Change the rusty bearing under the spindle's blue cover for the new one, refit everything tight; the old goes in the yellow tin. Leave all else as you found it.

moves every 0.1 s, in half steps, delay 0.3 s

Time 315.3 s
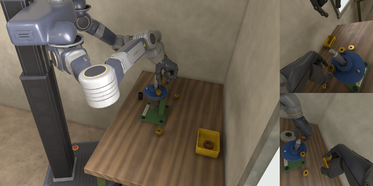C535 R529627459500600500590500543017t514524625i515570626m507543574r490541566l478540560e474579375 L534656505499600500431500572015t515474624i515433626m507456574r490460566l479461559e469636577

L503500461i502512498
L529498485
L540500508i500501500
L527500531
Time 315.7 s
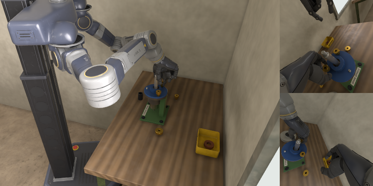C535 R529627459500600500590500543017t514524625i515570626m507543574r490541566l478540560e474579375 L528656501500600500431500572016t515473624i515429626m507456574r490460566l478461560e468638576

L508500546t494495499
L482500535t494493499i500499500e476508524
L460498513t498498500
L459498484
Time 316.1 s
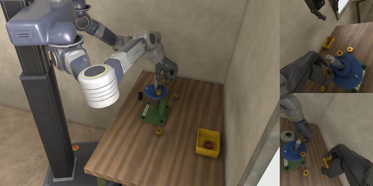C535 R528627459500600500590500543017t514524625i515570626m507543574r490541566l478540560e474579375 L534656502499600500431499572019t520479625i515433625m507456574r490460566l478461560e471635575

L469500462t501501500i501506499
L493500458i502512499
L523498472i502511499
L538500501i500502500
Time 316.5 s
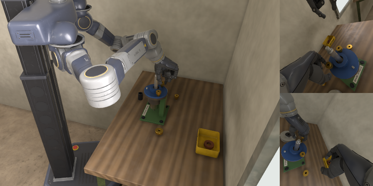C535 R529627460500600500590501543017t514524625i515570626m507543574r490541566l478540560e474579375 L530656505500600500430500572018t514473625i513423626m507456574r490460566l478461560e467638578

L533500525i500499500
L515500541
L492500542t494493499i500498500
L466500519t497496499
